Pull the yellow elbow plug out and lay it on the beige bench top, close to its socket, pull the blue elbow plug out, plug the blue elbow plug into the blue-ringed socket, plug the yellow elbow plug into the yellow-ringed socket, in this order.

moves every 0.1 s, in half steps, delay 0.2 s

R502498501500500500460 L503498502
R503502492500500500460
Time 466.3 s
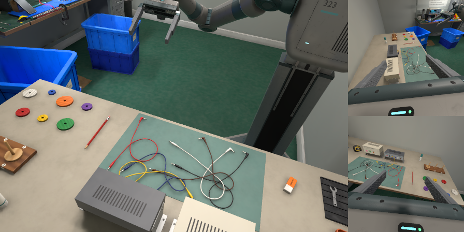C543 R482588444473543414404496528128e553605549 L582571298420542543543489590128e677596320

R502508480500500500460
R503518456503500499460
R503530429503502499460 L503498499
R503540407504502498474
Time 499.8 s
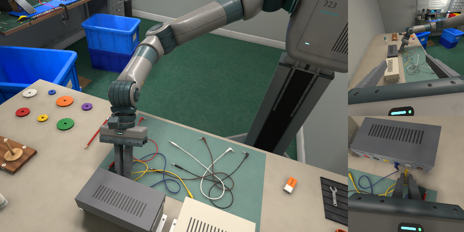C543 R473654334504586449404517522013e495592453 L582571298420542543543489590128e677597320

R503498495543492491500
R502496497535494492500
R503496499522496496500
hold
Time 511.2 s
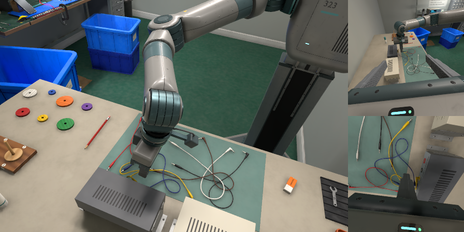C543 R488640336484598505465499406000e499571418 L582571298420542543543489590128e677597320

R515406535
R513424526
R508444520
R506468512
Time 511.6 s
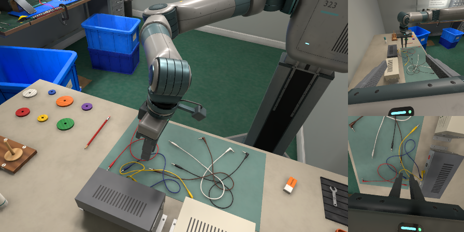C543 R490625343484599505465499406022e494565425 L582571298420542543543489590128e677597320

hold
hold
hold
hold
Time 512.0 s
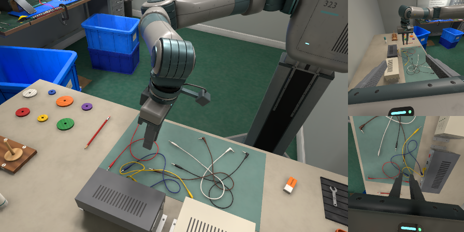C543 R491618345484599505465499406022e493562426 L582571298420542543543489590128e677597320

hold
hold
R504496501
hold
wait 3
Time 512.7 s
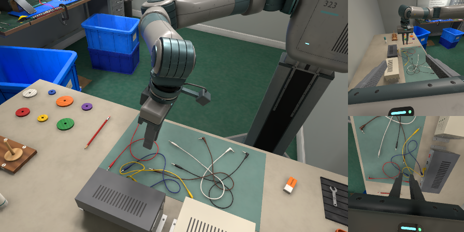C543 R492618345484599506465500406022e493562426 L582571298420542543543489590128e677597320

hold
hold
hold
hold
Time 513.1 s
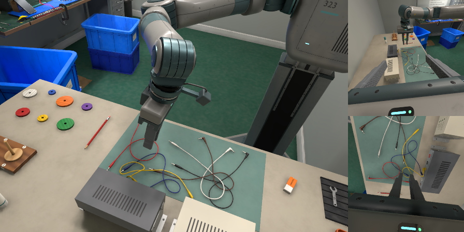C543 R492618345484599506465500406022e493562426 L582571298420542543543489590128e677597320

hold
hold
hold
hold
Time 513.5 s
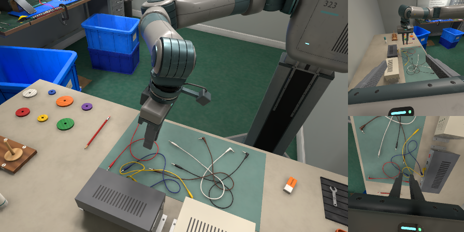C543 R492618345484599506465500406022e493562426 L582571298420542543543489590128e677597320

done
